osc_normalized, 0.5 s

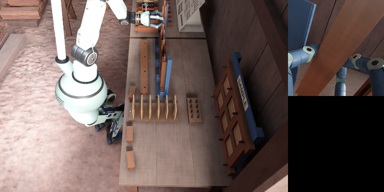R 510 -82 264, 74 -67 1, -66 -74 -12, 31, tips 0 -38 146, 6 15 140, -7 15 140. Base. Camera -452 -1055 1289, 37 45 -81, 77 -63 0

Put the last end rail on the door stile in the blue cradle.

[0.010, 0.102, -0.300, -0.132, 0.118, 0.117, 0.76, 0.000, 0.000, 0.000, 0.000, 0.000, 0.000, 0.000, 0.000, 0.000, 0.000, 0.000, 0.000]
